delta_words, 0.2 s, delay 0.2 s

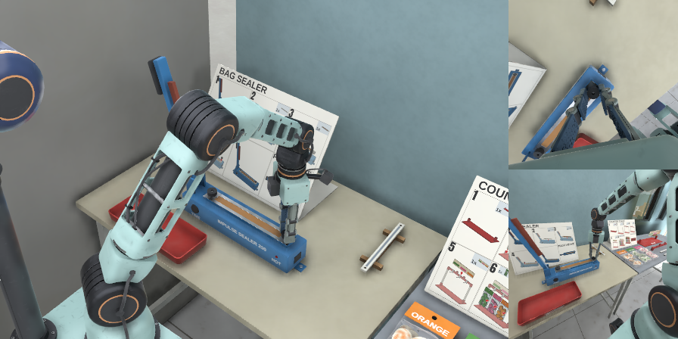R 95 1044 1083, 0 100 -1, 25 -1 -97, 25. Base. Camera 1143, 1 62 78, 100 -1 0

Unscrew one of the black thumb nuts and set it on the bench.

R open 15 B500500500
